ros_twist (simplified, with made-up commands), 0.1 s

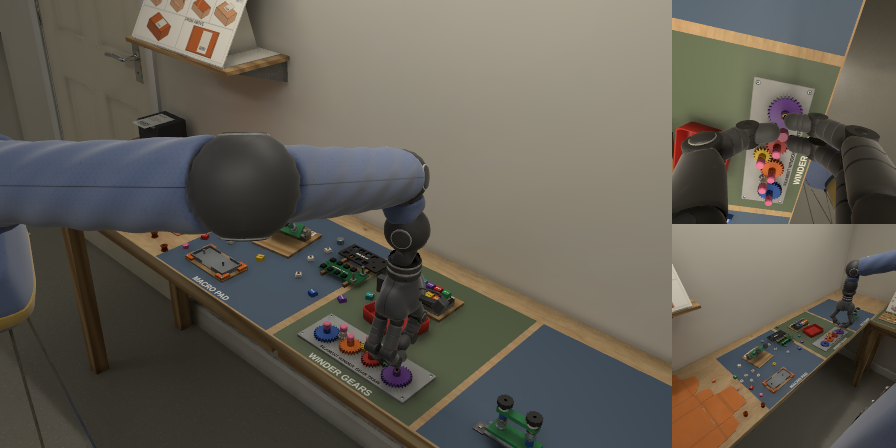R 755 -451 864, -1 1 -100, -88 -48 0, 5, tips 0 -16 158, 15 10 159, -15 14 160. Base. Camera 223 -1321 1699, 37 79 -49, 91 -42 1

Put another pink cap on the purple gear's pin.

twist: {linear: {x: 0.006, y: -0.023, z: -0.075}, angular: {x: 0.00, y: 0.00, z: 0.00}}
gripper: {position: 0.002}
thumb: {thumb_x: 0.000, thumb_y: 0.000, thumb_z: 0.000}
index: {index_x: 0.000, index_y: 0.000, index_z: 0.000}
middle: {middle_x: 0.000, middle_y: 0.000, middle_z: 0.000}
cmd_vel: {linear: {x: 0.000, y: 0.000}, angular: {z: 0.00}}
